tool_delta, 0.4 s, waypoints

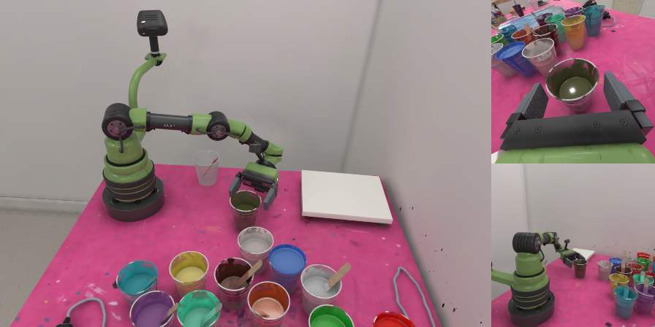R 23 642 742, -42 26 -87, -90 0 44, 94. Camera 728, 1 58 81, 100 -2 0

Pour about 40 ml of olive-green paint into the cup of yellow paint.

R473499530500500500500
